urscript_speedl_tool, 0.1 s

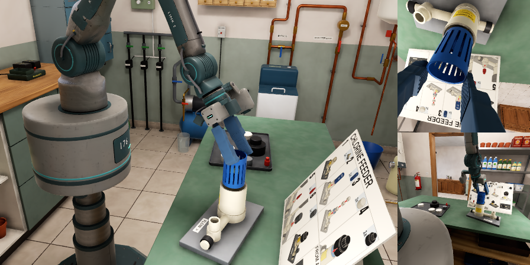R 132 382 755, 51 79 -33, 55 0 84, 58. Camera 1386, 1 40 92, 100 -3 0

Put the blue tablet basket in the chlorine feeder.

speedl(in_tool([0.033, 0.003, 0.042, 0.00, 0.00, 0.00]), a=5)
rq_move(117)
